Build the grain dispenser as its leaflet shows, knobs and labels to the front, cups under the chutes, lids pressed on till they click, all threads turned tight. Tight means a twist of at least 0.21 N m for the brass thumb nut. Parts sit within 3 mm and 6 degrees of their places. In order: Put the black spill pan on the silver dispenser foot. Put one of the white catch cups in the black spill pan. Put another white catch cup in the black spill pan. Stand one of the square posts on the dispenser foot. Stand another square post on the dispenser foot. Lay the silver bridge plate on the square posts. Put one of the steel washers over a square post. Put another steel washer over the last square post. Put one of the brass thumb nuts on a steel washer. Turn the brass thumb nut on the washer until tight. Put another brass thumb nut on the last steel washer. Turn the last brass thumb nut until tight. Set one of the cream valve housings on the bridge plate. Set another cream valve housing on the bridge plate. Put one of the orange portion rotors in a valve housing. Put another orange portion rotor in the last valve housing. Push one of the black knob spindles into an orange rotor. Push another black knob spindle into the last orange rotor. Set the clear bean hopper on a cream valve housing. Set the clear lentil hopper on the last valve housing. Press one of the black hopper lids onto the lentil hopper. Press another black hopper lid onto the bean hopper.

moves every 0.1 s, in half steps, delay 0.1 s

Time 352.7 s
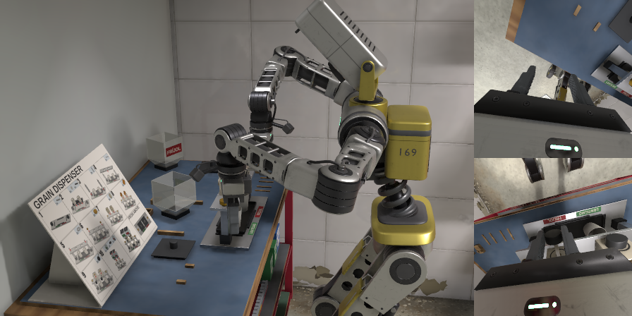C521 R518674679504600499477500403032e540604746 L494667577499600500493500600066e546624528

R490500502
R488500502
R488500502
R491500504
R491500504
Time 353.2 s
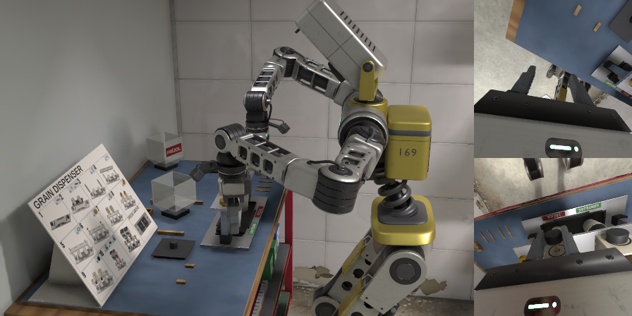C521 R515674680504600499478500403032e540604746 L494667577499600500493500600066e546624528

R488500502
R488500502
R490500502
R490500502
R488500502
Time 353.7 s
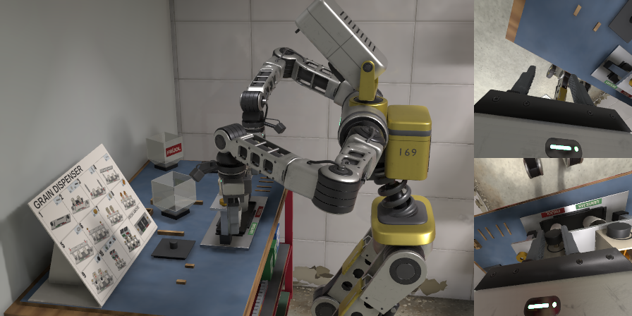C521 R512674681504600499477500403032e539605746 L494667577499600500493500600066e546624528

R488500502
R490500502
R490500502
hold
hold
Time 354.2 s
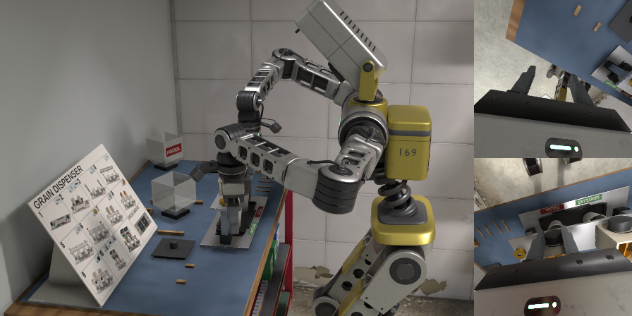C521 R509674681504600499477500403032e539605745 L494667577499600500493500600066e546624528

hold
R500500500500500500512
hold
hold
R500498500
R500484500
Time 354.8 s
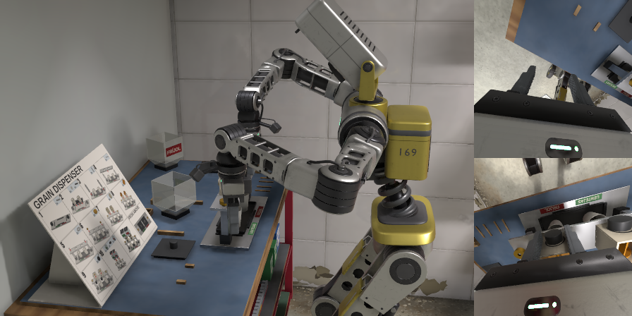C521 R509674681504600499477500403044e539605745 L494667577499600500493500600066e546624528

R500464500
R501438502
R498422501
R498432501e513466495
R500454500
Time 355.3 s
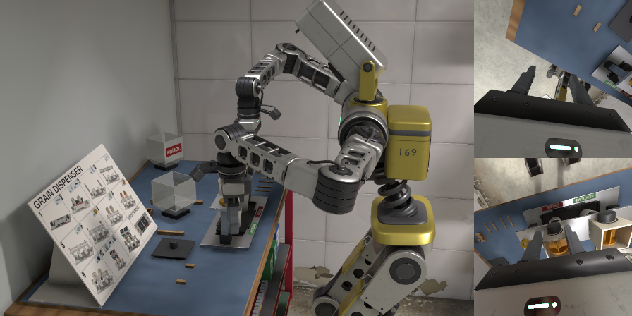C521 R509662682504600499477500403044e541600746 L494667577499600500493500600066e546624528

R500478500
R500494500
hold
hold
B500500505
B500500518
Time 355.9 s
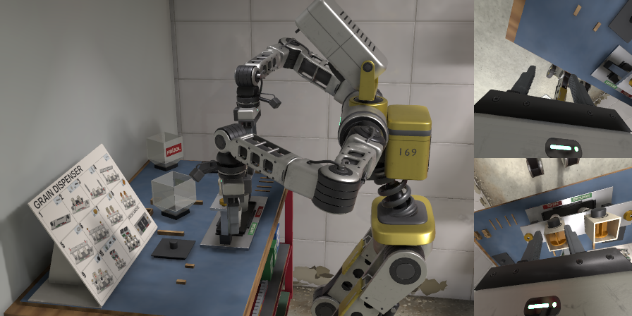C521 R509655681504600499477500403044e542597745 L494667577499600500493500600066e546624528

R501500497 B500500536
L501500497 B500500551
B500500559
R499500498 B500500559
L500500500 B500500551
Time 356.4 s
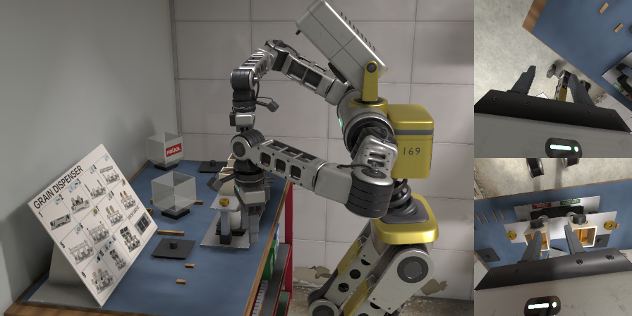C521 R506655668504600499492500400044e529597736 L505667563499600500478500598066e564624522

B500500538
R499500503 B500500520
hold
R500500504 L497500503
R501500502
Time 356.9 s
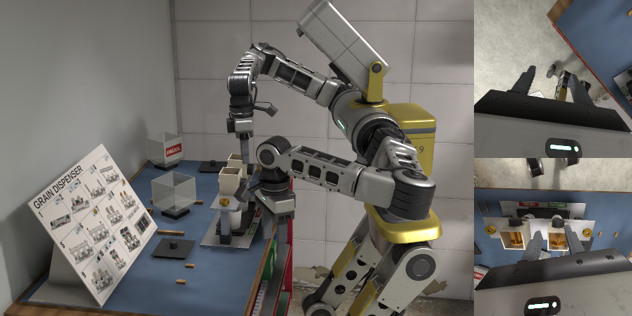C521 R504655657504600500504500400044e519597727 L516667552499600500467500594066e579624519

L500500500
hold
hold
R499500503500500500503
R492502514501502502500
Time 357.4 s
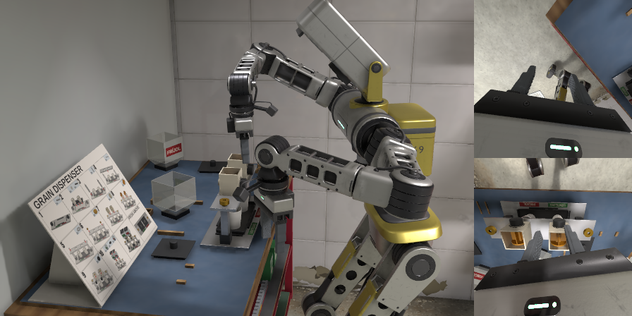C521 R504655657504600500503500400047e519597727 L516667553499600500467500594066e579624519

R483504528500504504540
R469506553499508509540
R456510575501512513533
R447512589501516515500
R441512598499516515500
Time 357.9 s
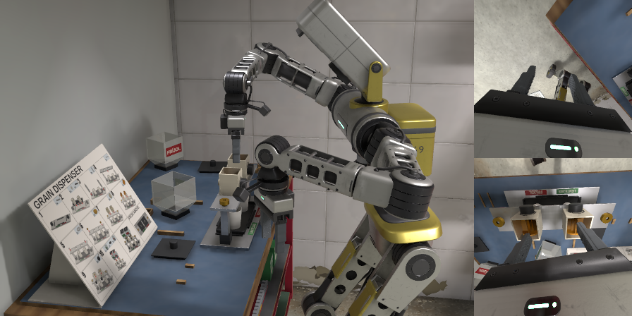C521 R495657674495600500494500400110e524600740 L516667553499600500467500594066e579624519

R438512601502516516500
R439512603502518516500e537516557
R441512602502518516500
R441512602505516518500
R439512603505516518500
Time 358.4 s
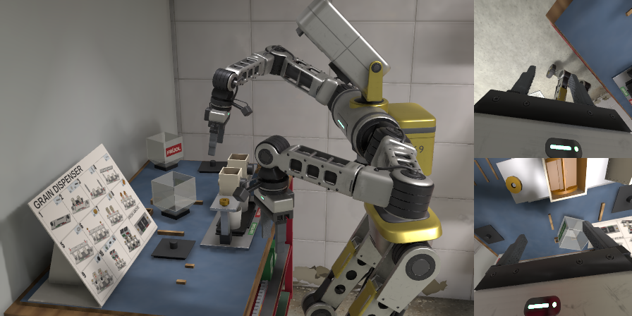C521 R478661702480598504478499402110e535606756 L516667553499600500467500594066e579624519

R439512603505518518500
R442512604506518517500
R441512602506516515500e521514520
R439510603506516515500e517510515
R440510605506518517500e511512511
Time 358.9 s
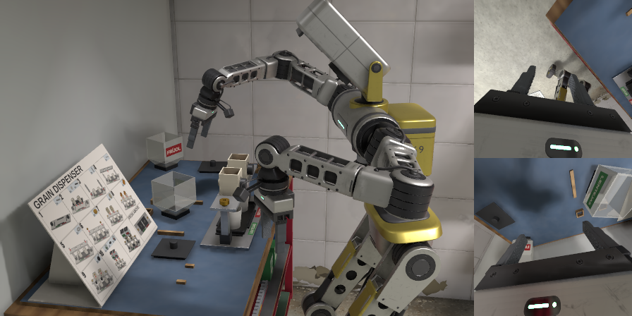C521 R462664731467594513463500407110e541611763 L516667553499600500467500594066e579624519

R442512604508518516500
R442510604508516516500
R442510604508516516500
R442510604508518516500
R441510602508518516500
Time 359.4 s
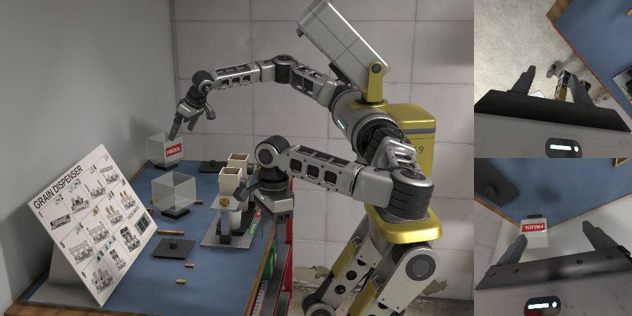C521 R448667758458588524450500413110e541614764 L516667553499600500467500594066e579624519

R440510600510516515500
R448508589509514512500
R457506572506512510500e468508474
R465506554506510510500
R470508544505508509500
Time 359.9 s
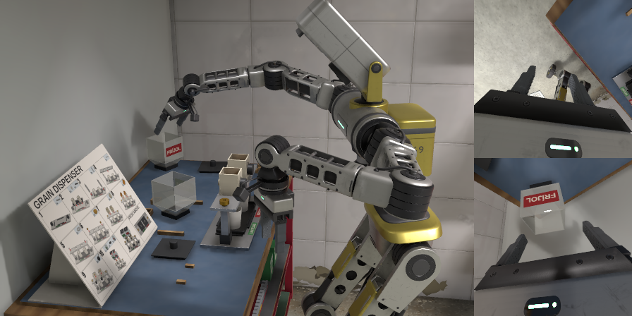C521 R435670784453580538438500422110e532619758 L516667553499600500467500594066e579624519

R474514538505506507500
R479518534504506505500
R485524523
R490526513501502502500
R495516504
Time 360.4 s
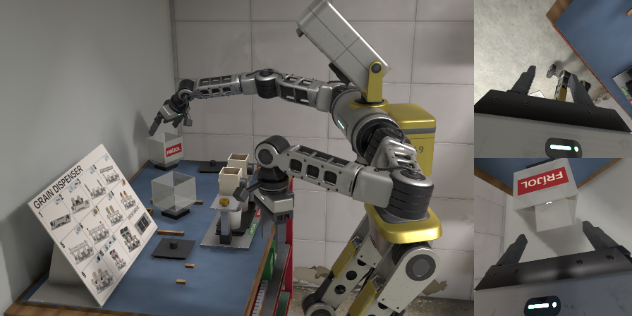C521 R430674792452577542434500424110e527623752 L516667553499600500467500594066e579624519

R498506501501500502500
hold
hold
R501516497
R501532497
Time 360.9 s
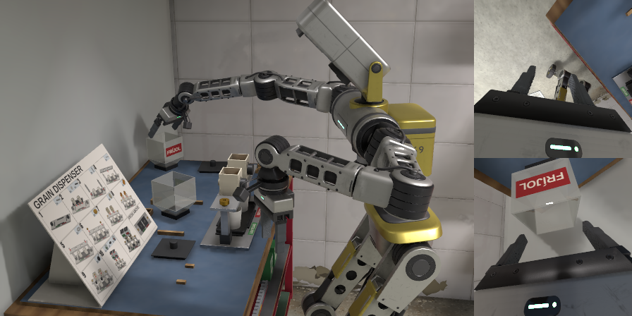C521 R430676792452577542434500425110e526625752 L516667553499600500467500594066e579624519

R499540498
R499536498
R500522500
R501508502
hold
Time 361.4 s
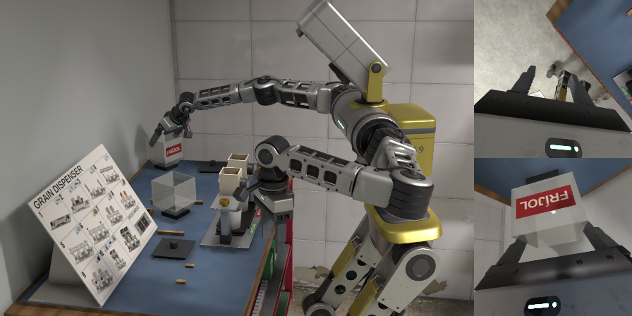C521 R430685792452577542434500425110e525629751 L516667553499600500467500594066e579624519

hold
R500500500500500500460
R500500500500500500460
R500500500500500500460
R500500500500500500490
R500500500500500500490
R500500500500500500490
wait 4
R501484497
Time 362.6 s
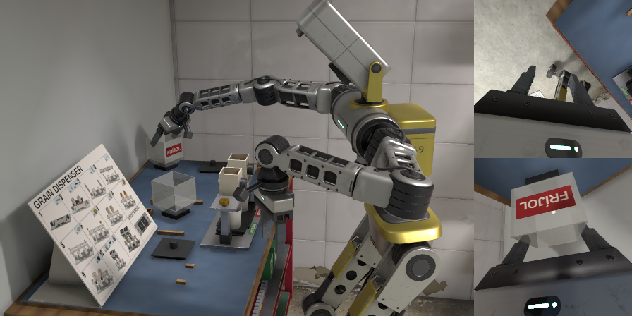C521 R430685792452577542434500425096e525629751 L516667553499600500467500594066e579624519

R505470492
R512458482500498500500
R520458469500496500500
R525462460500494500500
R529468454500494500500
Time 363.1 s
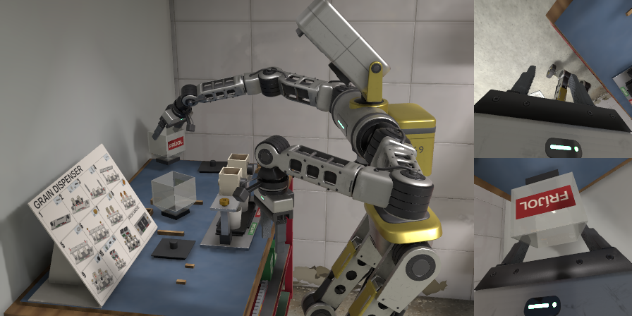C521 R434675785450577541436500423096e532621758 L516667553499600500467500594066e579624519

R538468442500492500500
R545464429500490500500
R552458418499488498500e548472529
R557454409499488498500
R560454406500488500500
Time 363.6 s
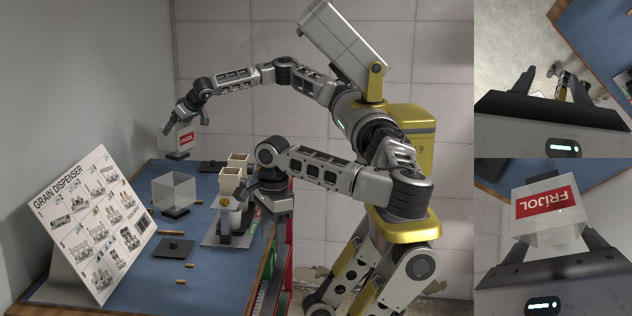C521 R447664765447577536444500417096e544615766 L516667553499600500467500594066e579624519

R558452407500488500500
R558452407499488498500
R560452406499488498500
R560454406500486500500
R560454406500486500500e502476495
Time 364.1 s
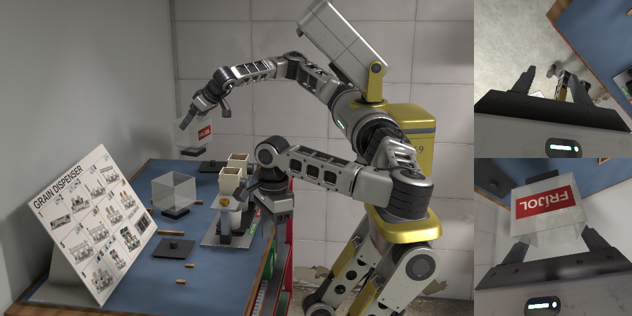C521 R461653742443576531453500412096e550612768 L516667553499600500467500594066e579624519

R560452406499488498500e496468489
R558452407499488498500e489464483
R559454404499486498500e485462478
R559454404500486500500e483458472
R561456403500488500500e478454466
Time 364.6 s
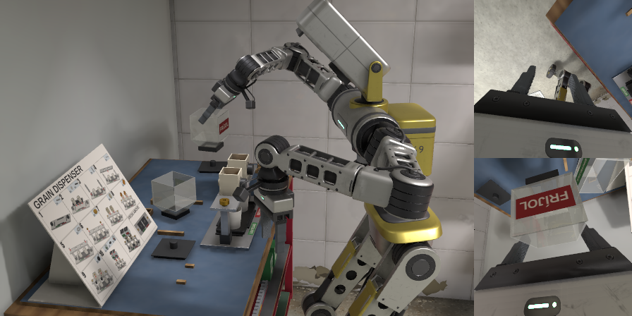C521 R477640716440577523464500407096e548604765 L516667553499600500467500594066e579624519

R560460406499488498500e476450460
R555470414499488498500e480452459
R547478426499490498500
R537486441499492498500
R527492453500494500500
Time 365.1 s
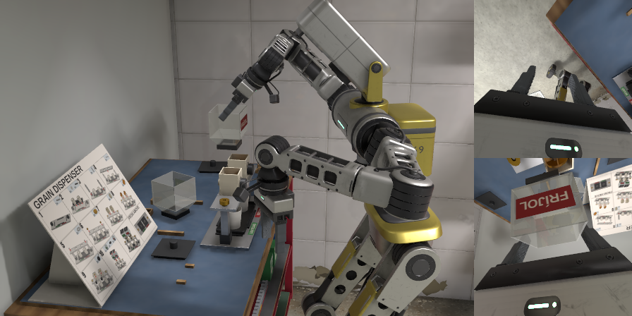C521 R492631692438577517474500403096e542590754 L516667553499600500467500594066e579624519

R525500460500494500500
R524506463500494500500
R517516472
R509522484
R504516494499498498500
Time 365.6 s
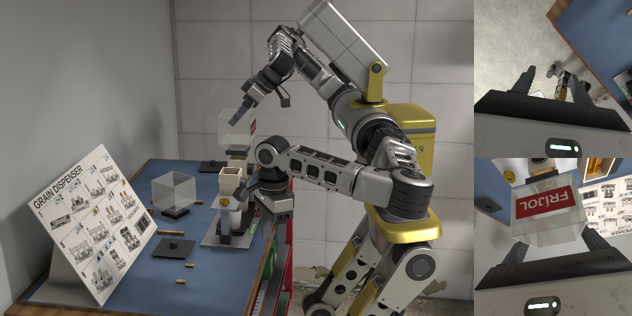C521 R497634684437577515478500403096e539587748 L516667553499600500467500594066e579624519

hold
R500500500
hold
hold
R500504500
R500508500499500503500
